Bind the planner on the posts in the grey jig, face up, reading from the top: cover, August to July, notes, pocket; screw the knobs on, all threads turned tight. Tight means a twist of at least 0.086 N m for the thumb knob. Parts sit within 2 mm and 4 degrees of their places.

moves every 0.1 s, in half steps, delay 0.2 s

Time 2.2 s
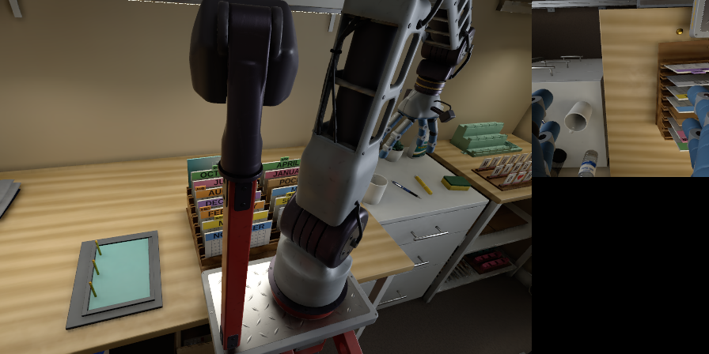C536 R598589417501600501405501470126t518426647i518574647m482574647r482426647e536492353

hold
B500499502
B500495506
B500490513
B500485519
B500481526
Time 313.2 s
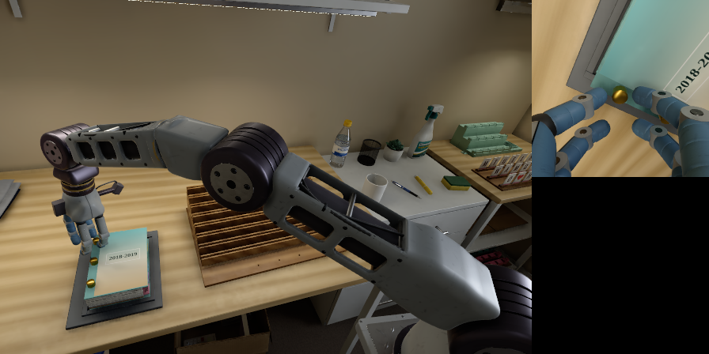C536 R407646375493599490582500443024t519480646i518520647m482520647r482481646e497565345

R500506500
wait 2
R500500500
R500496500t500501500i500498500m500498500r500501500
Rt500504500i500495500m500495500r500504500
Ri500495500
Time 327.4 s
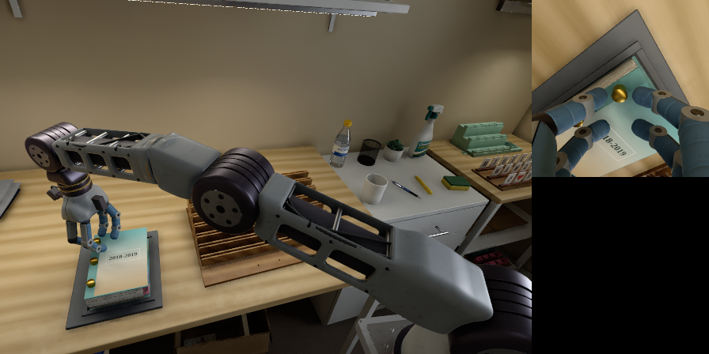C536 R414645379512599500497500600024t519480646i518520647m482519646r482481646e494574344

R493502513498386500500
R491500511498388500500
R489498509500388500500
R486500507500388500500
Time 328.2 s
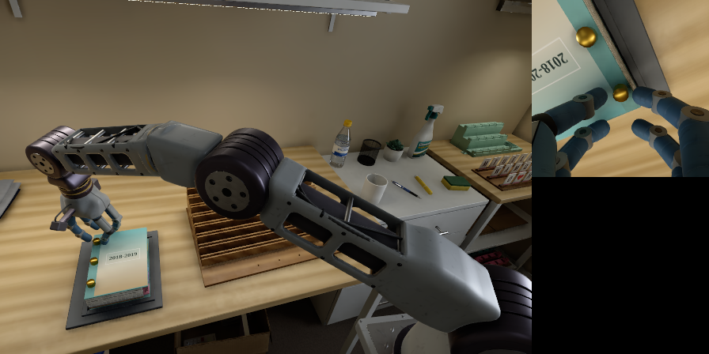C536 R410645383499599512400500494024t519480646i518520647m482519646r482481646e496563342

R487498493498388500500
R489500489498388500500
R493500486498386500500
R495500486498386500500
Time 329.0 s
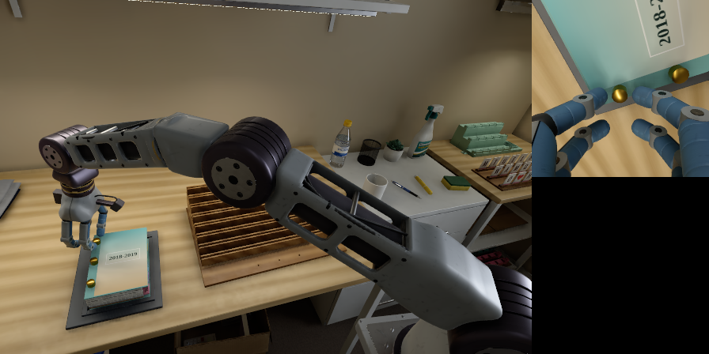C536 R406645378488599498518500402021t519481646i518518647m482518646r482481646e498561344

R507500489500402500500t500505500i500495500m500496500r500505500
R506504494500444500500t500499500i500495500m500496500
R502506498i500499499m500496500r500505500
Ri500500499m500495500r500505500
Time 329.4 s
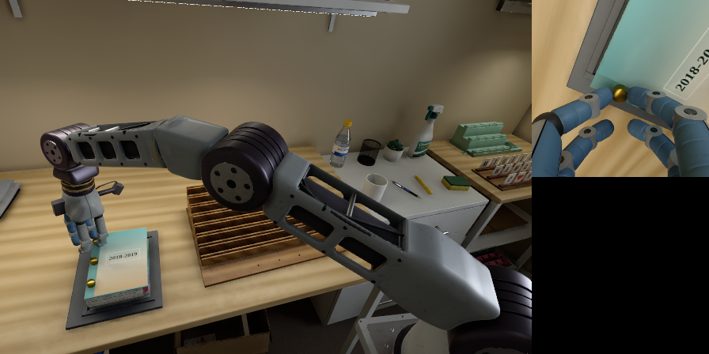C536 R407645375493599491580500440012t519486647i518514647m482513646r482487646e497565345

Rr500505500
Rm500495500r500505500
Rm500495500r500505500
Rt500504499i500495498m500496498r500504498
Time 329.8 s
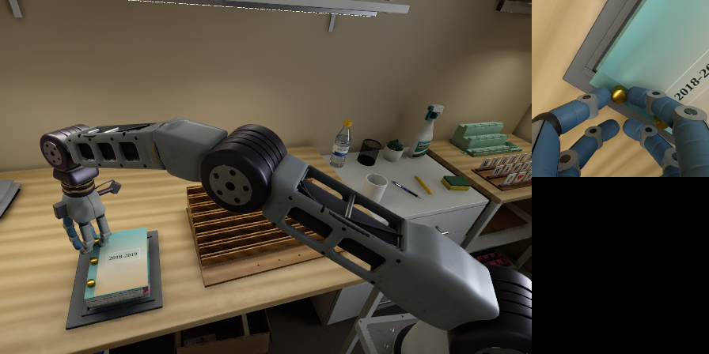C536 R407646375493599490582500443015t519484647i518515647m482509646r482492647e497565345

R500502500498498500500t500509496i500488495m500490494r500511494
Rt500512495i500482492m500485491r500516491
R500500500500500500500i500483493m500485492
R500500502500516500500t500511496i500483493
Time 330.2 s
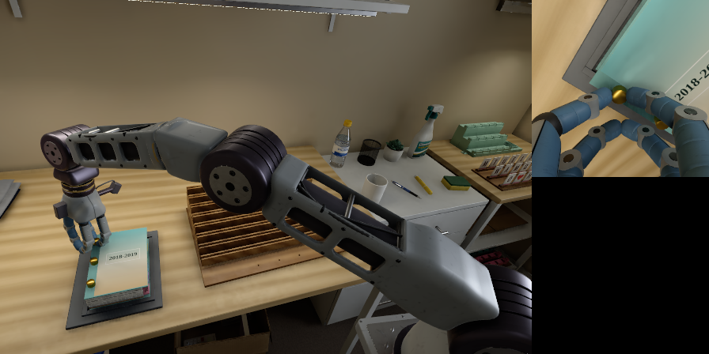C536 R407646375493599490582500443011t519486646i518513646m482506645r482495646e497565345

R494500506500560500500m500485493r500515492
R491500511502598500500i500483493m500484492r500516492
R493500513502612500500t500512495i500481492m500483492r500517491
R495500514500614500500m500483491
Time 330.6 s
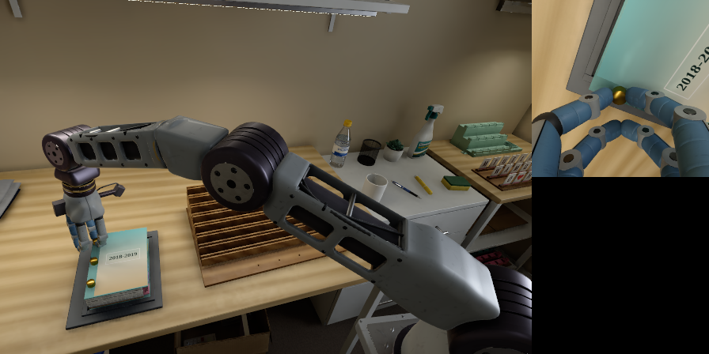C536 R406646376489599493553500415011t519486646i518513646m482506645r482495645e498563344

R499500516500614500500
R503500516502614498500
R505500516502612498500
R507500514502612500500
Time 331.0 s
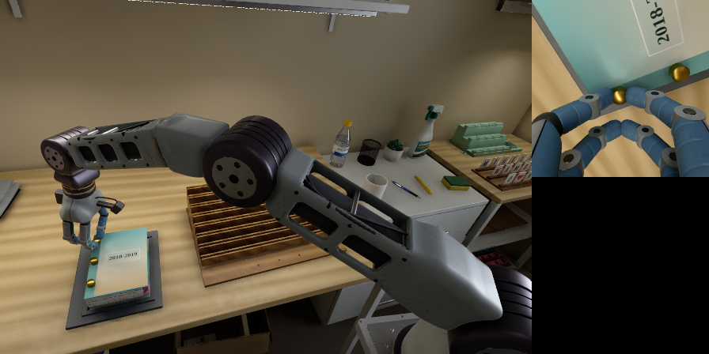C536 R406646380488599503471500404010t519487646i518513646m482506645r482495645e498561343

R511500511502614500500
R513500509500614500500
R515500507500614500500
R516500505502616500500
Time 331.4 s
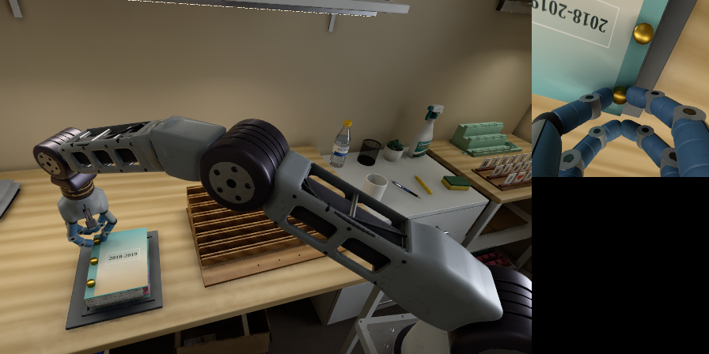C536 R408646382495599511409500459010t519487646i518513646m482506645r482495645e497562342

R516500501502618498500
R516500497500620498500
R516500493500620500500
R513500491502618500500
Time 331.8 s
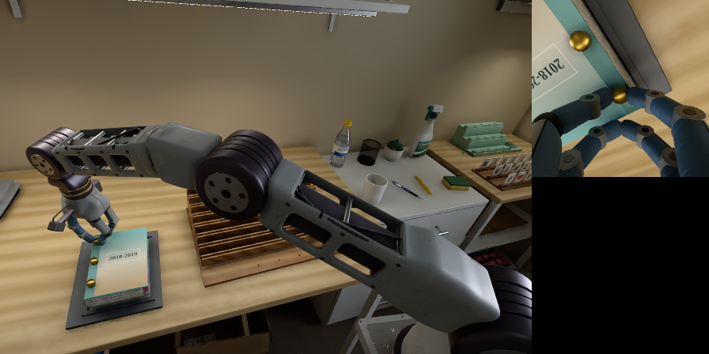C536 R411646382505599511410500544011t519487646i518513646m482506645r482495645e495568342

R511500487502618498500
R507500485500620498500
R505500486500620500500
R501500484500618500500
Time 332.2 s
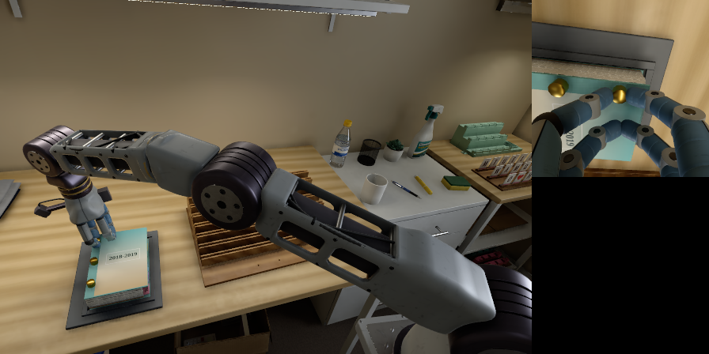C536 R414646379512599501490500599010t519486646i518512646m482506645r482495645e494574343

R497500484500618500500
R493500486500620500500
R491500487500620500500
R489500489500618500500
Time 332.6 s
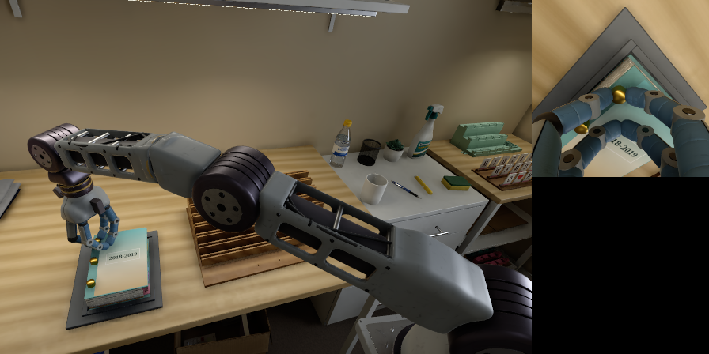C536 R413646376509599493562500578010t519486646i518512646m482506645r482495645e494574345

R485500493500618500500
R486500495500616498500t500511496i500484493m500486493r500515493
R488500497500592500500t500504498i500493497m500494497r500506497
R492500501500558500500t500499500i500501500m500501500r500499500
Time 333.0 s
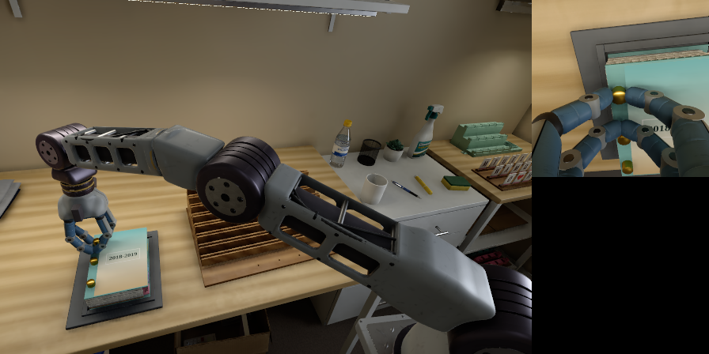C536 R410646374500599488600500501010t519486646i518512646m482506645r482495645e496570345

R496500500500530500500
hold
Rt500499500i500501500m500501500r500499500
Rt500498500i500502500m500502500r500498500
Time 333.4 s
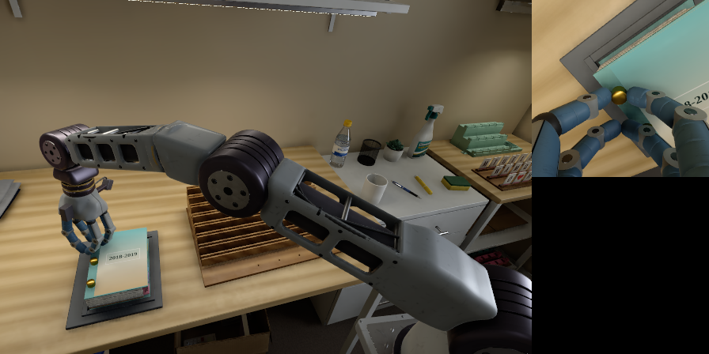C536 R409646374497599488596500473014t519484646i518514647m482508646r482493646e496567345

Rt500494500i500506500m500507500r500493500
Ri500505500m500510500r500489500
Rt500497500i500503500m500509501
R500500500500496500500t500501500r500493501
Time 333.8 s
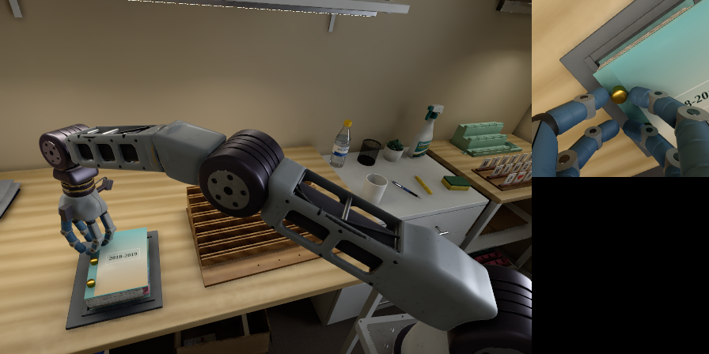C536 R409646374497599488596500473024t519479646i518519647m482513646r482487646e496567345

R504498500500462500500
R510494499500418500500
R514496501498394500500m500501500
R514498505498388500500
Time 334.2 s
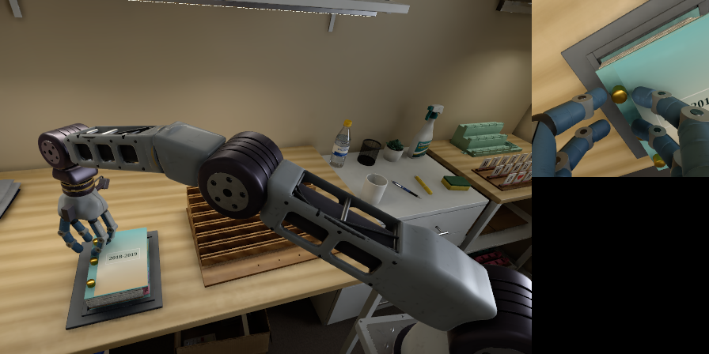C536 R410645374500599488600500503023t519480646i518519647m482519647r482481647e496570345

R515502507498386500500
R513498509500386500500
R509500511500388500500
R505500514498388500500
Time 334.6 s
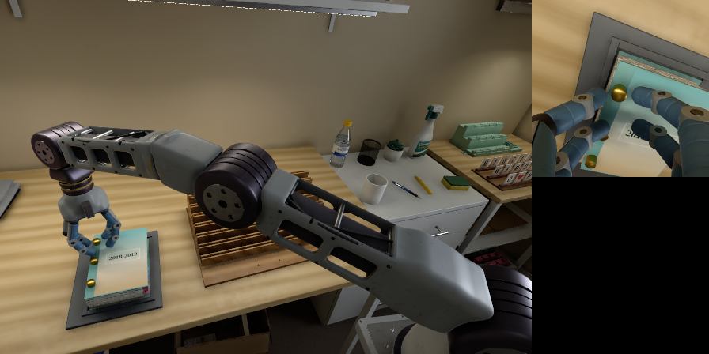C536 R413645376510599493555500584023t519480646i518519647m482519647r482481647e494574345

R503500516498388500500
R501500514500388500500
R499500514500386500500
R495500514498386500500
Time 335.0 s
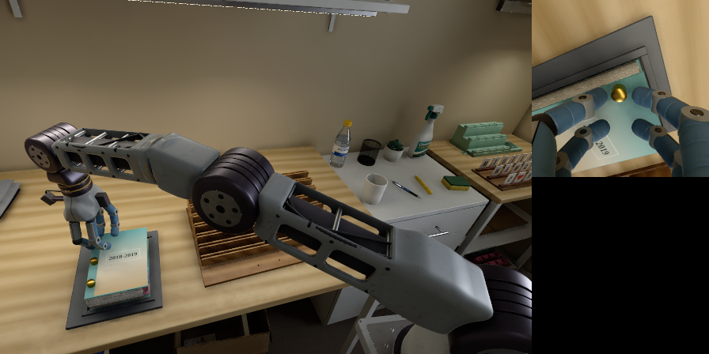C536 R414645379512599502484500599023t519480646i518519647m482519647r482481647e494574343

R491500513498388500500
R489498509498388502500
R486500507500388502500
R486500505500388500500
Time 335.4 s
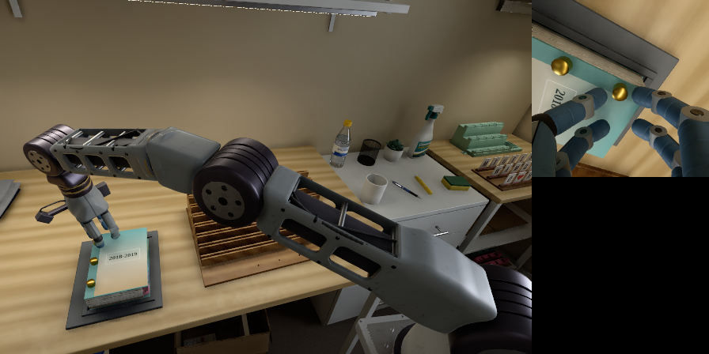C536 R412645382507599510415500553023t519480646i518519647m482519647r482481647e495568342

R486500499500386500500
R486498497498386500500
R486500495498388500500
R486502495498388500500
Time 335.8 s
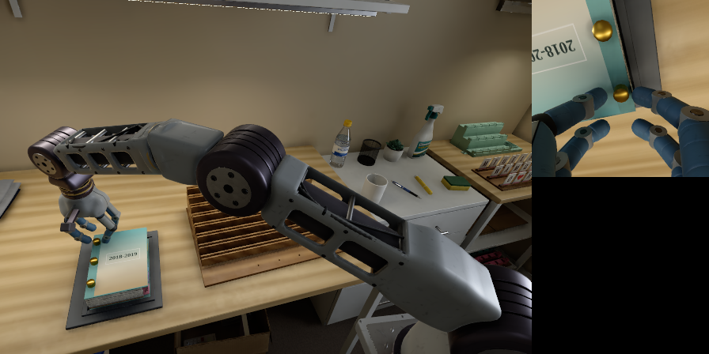C536 R408645382496599511408500461023t519480646i518519647m482519647r482481647e497562342

R489498491498388502500
R493500488498386502500
R495500486500386500500
R497500486500388500500t500501500i500499500m500499500r500501500
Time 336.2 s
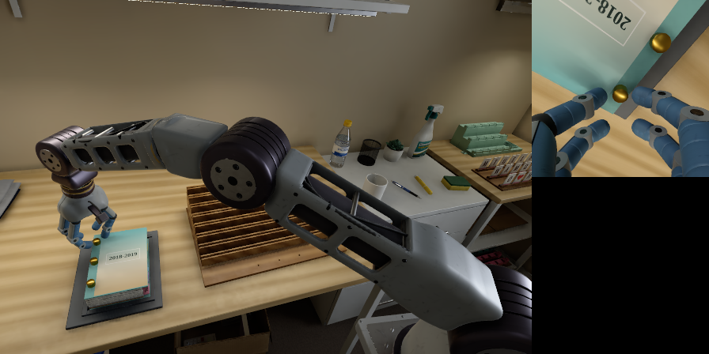C536 R406645380489599505458500409023t519480646i518519647m482519647r482481647e498560343

R501500486498388500500t500504500i500496500m500496500r500505500
R503500486498386500500t500505500i500495500m500495500
R505502486498386500500t500505500i500495500m500495500r500505500
R507500487498390502500t500505500i500495500m500495500r500506500
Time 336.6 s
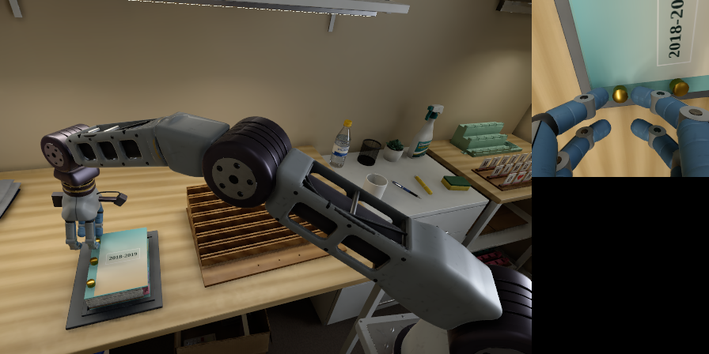C536 R406645377489599495541500409017t519484646i518516647m482516647r482484647e498562344

R508502493498426502500t499500500i500495500m500495500r500505500
R504506496500470500500t500499500i500499500m500495500r500506500
Rm500495500r500506500
Rm500495500r500506500
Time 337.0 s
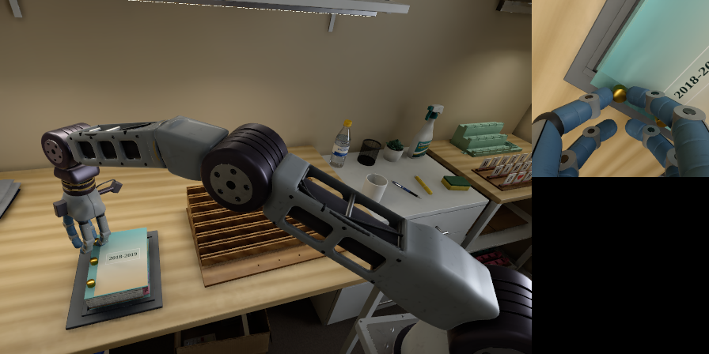C536 R407645375493599490582500443013t518484647i518514647m482511647r482490647e497565345

Rm500495500
Rt500505498i500492497m500494497r500506497
Rt500510496i500485494m500488493r500513493
Rt500513495i500481492m500484491r500517490
R500500502500504500500t500512496i500483493m500486493r500515492
R496500504500538500500t500511496i500484493r500514493
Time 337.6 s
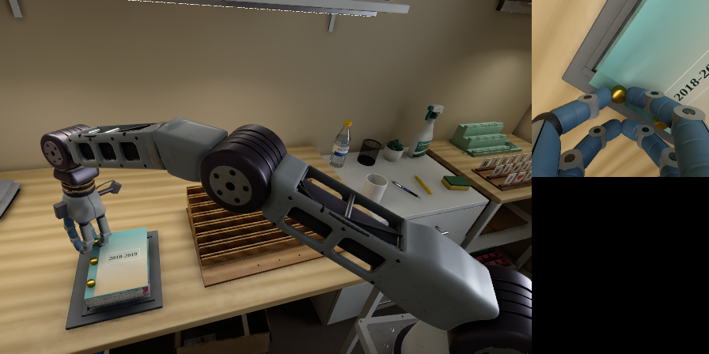C536 R407646375493599490582500443011t519485646i518512646m482506646r482495646e497565345

R493500509500582500500t500510496i500485494m500487494r500513494
R491500513502604500500
R493502515502610500500m500488494r500512494
R497500514502612500500i500485494
